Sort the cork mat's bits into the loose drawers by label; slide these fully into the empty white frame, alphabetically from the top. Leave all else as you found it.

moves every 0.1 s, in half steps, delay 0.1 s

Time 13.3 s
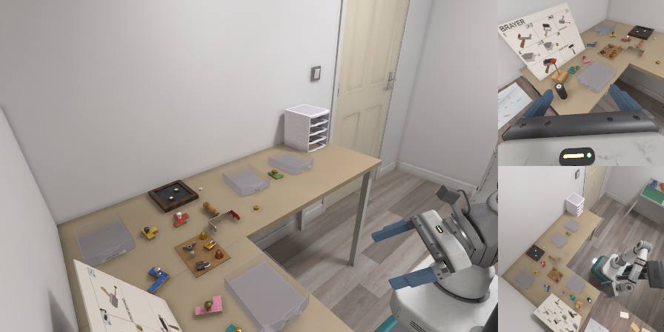C528 R561609349416554511512498599110e667553412

hold
R492498514500506502500
R477496538500512504500
R463494561502522508500
R458492577504528512500
R460492581506534514500
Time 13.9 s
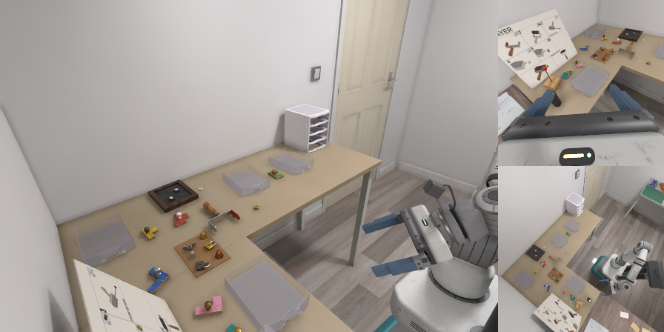C528 R557608356416551518520499598110e667553411

R466492581506536514500
R470492579504536512500
R474492579504536510500
R480494580506536510500
R482498578506536508500
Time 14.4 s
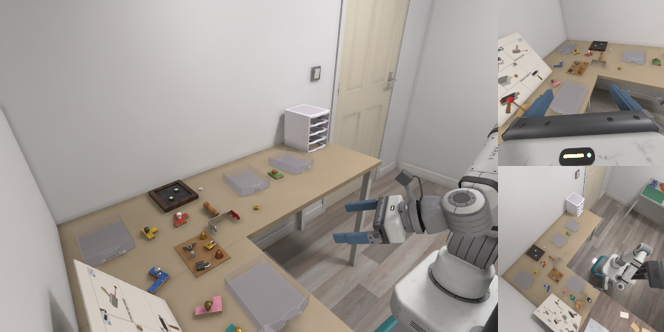C528 R547606378422541547551499586110e664552406

R484498578506536508500
R488498578504538506500
R490500578504538504500
R492502576504538504500
R494502576504538504500
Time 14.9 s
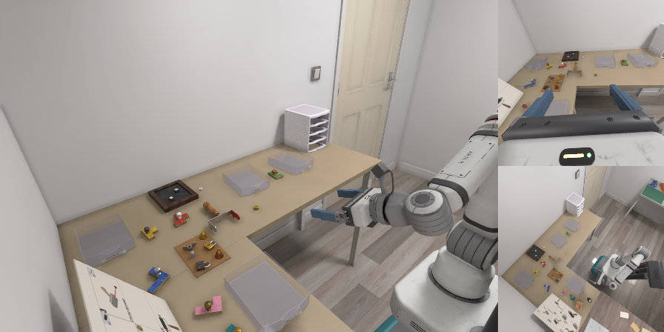C528 R544606396437535569573499568110e656552400

R496502574504538504500
R499502568504534502500
R501502560504530502500
R503502540502522502500
R502502520
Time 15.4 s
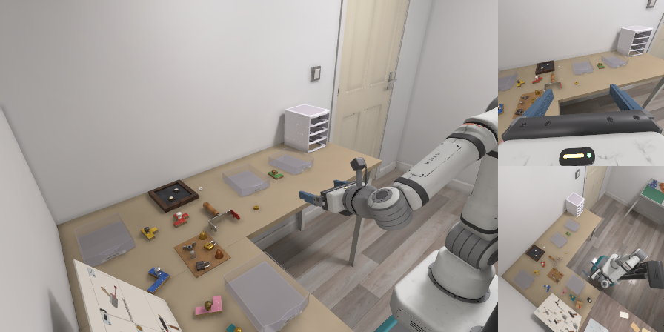C528 R543607415462531587591500541110e647553397

hold
hold
hold
R500498498
R500488498e498490500
R500474500e498474500
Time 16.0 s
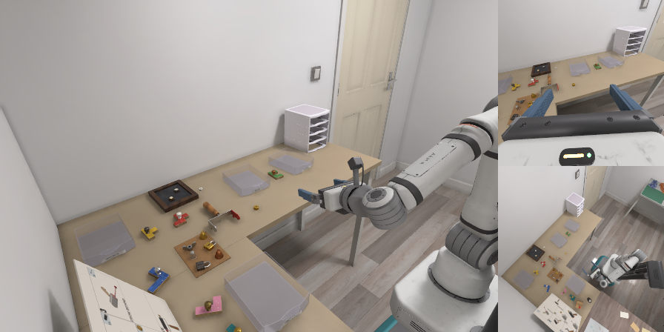C528 R544607416464531588592500538110e645554397

R500458500e498460500
R500446500e502454500
R500444500e502454500
R500448500e500454500
R500452500e500454500
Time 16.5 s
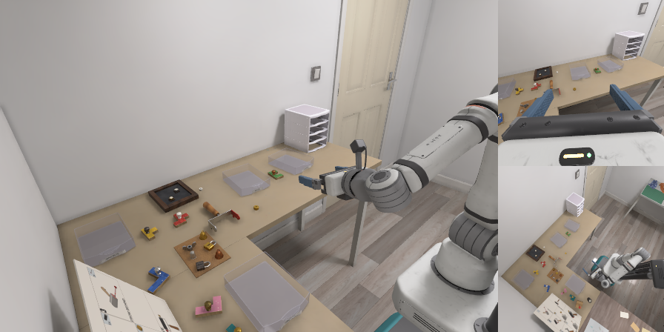C528 R543595416464531588592500538110e646544397

R500454500e498454500
R502458500e498454500
R500466500e494456498
R500480500e494468498
hold
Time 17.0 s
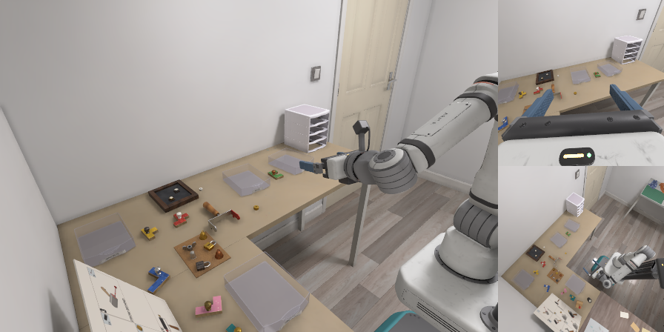C528 R543584416464531588592500538110e645533397

hold
hold
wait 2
B501500501
B505500506
B511500516
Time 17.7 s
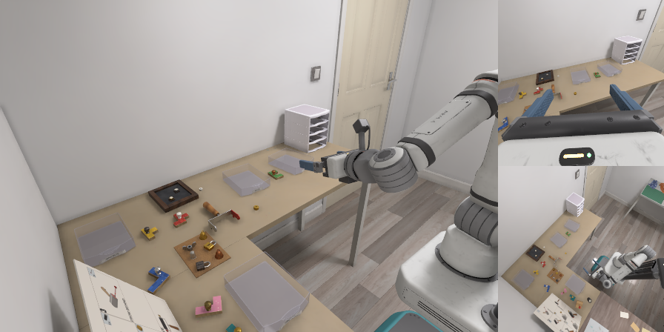C528 R543584416464531588592500538110e645531397

B519501530
B527501545
R498500498 B535502558
B542502570
B548503581
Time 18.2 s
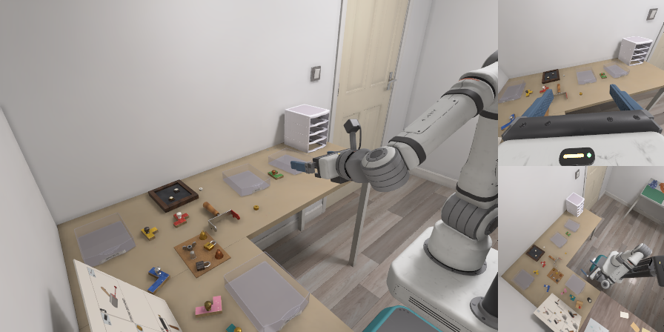C528 R536584415457531585589500545110e638531403

R500500500 B553504592
B556505602
R500500498 B559506609
B561507612
R500500498 B562509615
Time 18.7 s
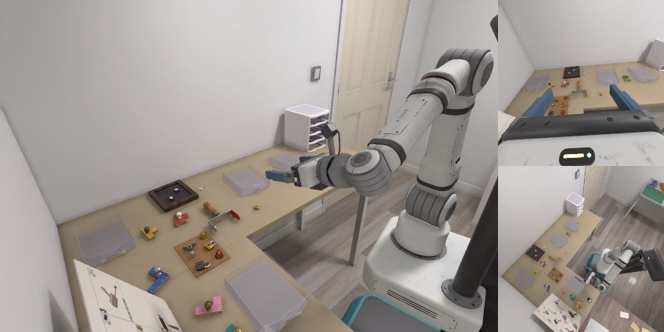C528 R518584406442531575579500561110e619531415

B561509615
B559510613
B558512607
B555513594
B547509580
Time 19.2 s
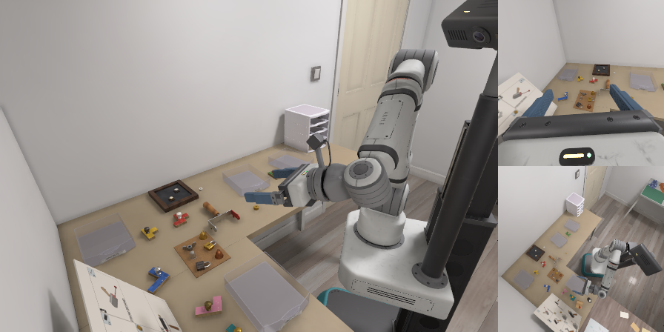C528 R500584381420531551554501584110e594531423

R510494506 B542511566
R496502498 B537514548
R492504498 B529511535
R510492508500500502500 B523512523
B517513512
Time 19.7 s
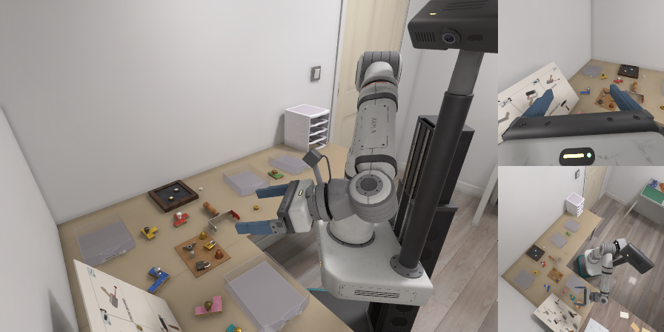C528 R495585362411531532534500594110e577531425

R496504500 B509512501
R504496506
hold
hold
hold
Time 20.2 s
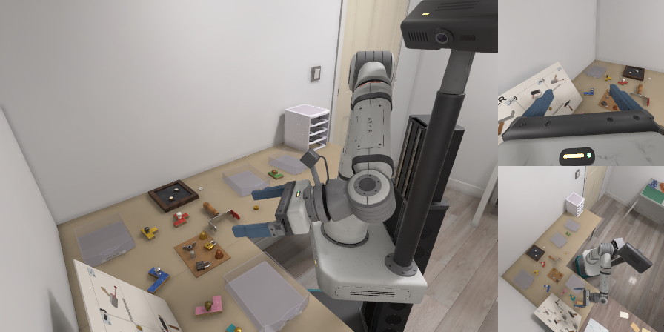C528 R493584360409531528530500595110e573531425

hold
hold
R490520514496502490500 B500500500
R477544530492504480500
R469564543489506470500
